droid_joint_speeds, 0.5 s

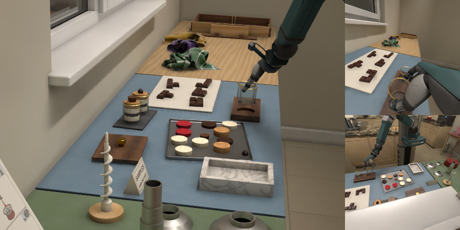R joints 74 52 95 -14 46, 279 -641 899, 50 -17 -85, -33 -94 -1, 38, tips 14 11 125, 15 82 126, 6 45 63. Torso joints 681. Camera 643 1232 1439, -6 -94 -33, -100 5 4

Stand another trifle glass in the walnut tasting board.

[0.02, 0.14, -0.10, -0.04, -0.01, 0.77, 0.001, 0.000, 0.000, 0.000, 0.000, 0.000, 0.000, 0.000, 0.000, 0.000]
